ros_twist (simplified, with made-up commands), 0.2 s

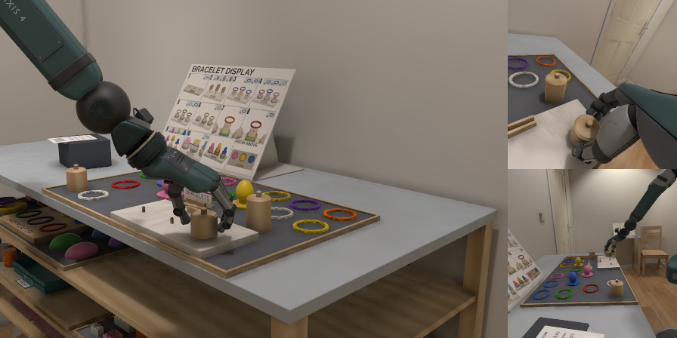R 531 69 854, 14 35 -93, 93 -37 0, 49, tips 15 14 124, 24 79 126, 6 79 125. Base. Camera 551 -781 1135, 7 97 -23, 100 -7 0

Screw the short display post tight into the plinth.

twist: {linear: {x: 0.006, y: 0.007, z: 0.004}, angular: {x: -0.28, y: 0.11, z: 0.32}}
gripper: {position: 0.049}
thumb: {thumb_x: 0.000, thumb_y: 0.000, thumb_z: 0.000}
index: {index_x: 0.000, index_y: 0.000, index_z: 0.000}
middle: {middle_x: 0.000, middle_y: 0.000, middle_z: 0.000}
cmd_vel: {linear: {x: 0.000, y: 0.000}, angular: {z: 0.00}}
